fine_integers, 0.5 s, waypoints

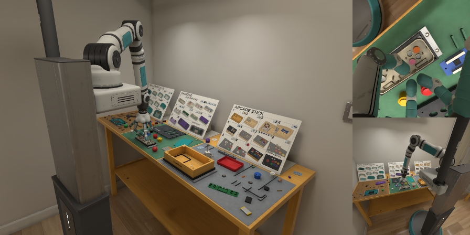R 447 283 911, 1 9 -100, 99 -14 0, 18, tips 0 -17 133, 113 -36 129, 10 14 133, -10 14 132, -109 -35 132. Base. Camera -352 -810 1465, 68 66 -31, 70 -72 1
44663,28253,91103,-23233,-20241,-1043,1764,0,-1689,13252,11294,-3622,12899,988,1371,13261,-961,1363,13230,-10946,-3537,13235,0,0,0

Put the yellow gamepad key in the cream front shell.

44677,28349,91072,-23240,-20247,-1029,1775,0,-1694,13246,11303,-3617,12891,989,1387,13257,-962,1378,13225,-11312,-3650,12863,3477,13597,12
